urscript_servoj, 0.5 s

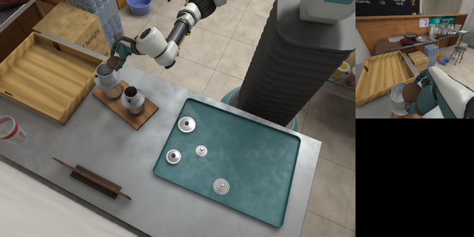R joints 12 58 79 6 -99 143, 347 -744 210, 33 -50 -80, -83 -55 0, 37, tips 16 10 125, 14 79 125, 6 45 62, -10 43 56, -22 42 50. Torso joints 379. Base. Camera 902 -380 943, -44 -10 -89, -21 98 0
servoj([0.2062, 1.0128, 1.3781, 0.1041, -1.7365, 2.4981])
rq_move(156)
set_thumb([0.016, 0.010, 0.125])
set_index([0.014, 0.079, 0.125])
set_middle([0.006, 0.045, 0.062])
set_ring([-0.010, 0.043, 0.056])
set_little([-0.022, 0.042, 0.050])
set_torso([0.379])
set_base([0.000, 0.000, 0.0000])

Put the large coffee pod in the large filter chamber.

servoj([0.3954, 0.9261, 1.1499, -0.0403, -1.6185, 2.3704])
rq_move(197)
set_thumb([0.016, 0.020, 0.124])
set_index([0.015, 0.070, 0.124])
set_ring([-0.010, 0.042, 0.056])
